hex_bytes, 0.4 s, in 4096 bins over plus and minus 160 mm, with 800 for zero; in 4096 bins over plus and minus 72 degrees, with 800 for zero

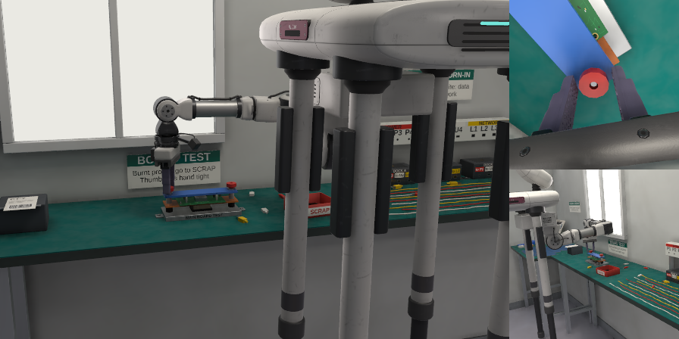R -241 433 1572, 0 100 1, -9 1 -100, 38. Base. Camera 520, 0 23 97, 100 -1 0

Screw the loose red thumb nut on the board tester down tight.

8017FE8047FE801286A6E800800800
